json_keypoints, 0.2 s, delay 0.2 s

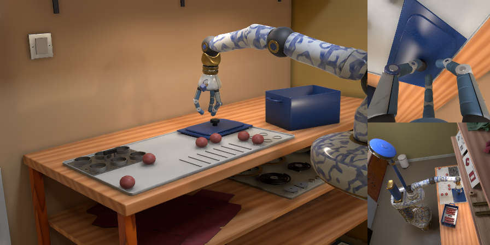R 738 6 90, 12 -1 -99, 99 -2 12, 34, tips 0 -25 147, 21 13 147, -22 12 147. Base. Camera -552 1283 505, 72 -64 -25, -67 -74 -4
{"arm": {"points": [724.0, 8.1, 209.2, 711.7, 6.9, 86.9, 765.0, 6.0, 93.3], "thumb": [0.0, -24.7, 146.6], "index": [21.3, 12.5, 146.6], "middle": [-21.8, 12.3, 146.5]}, "base": [0.0, 0.0, 0.000]}

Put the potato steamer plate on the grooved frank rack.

{"arm": {"points": [723.9, 7.9, 209.1, 711.8, 6.7, 86.8, 764.7, 5.9, 93.2], "index": [21.1, 12.0, 145.7], "middle": [-21.9, 12.3, 146.5]}, "base": [0.0, 18.6, 0.000]}
